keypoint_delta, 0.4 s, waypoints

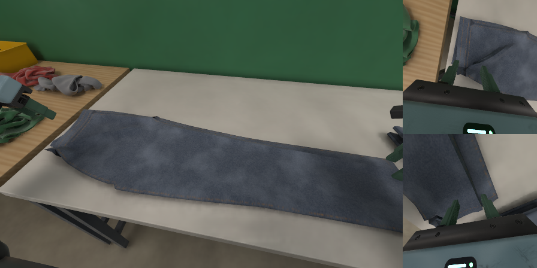R 500 354 237, 0 100 2, 46 -1 89, 51. L -418 261 338, 7 91 41, 98 1 -18, 50. Base. Head 10 45. Camera 1223, 0 71 71, 100 0 0

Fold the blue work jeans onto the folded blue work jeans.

R508502506520498487483501500 L500500500 B500500500 E500500
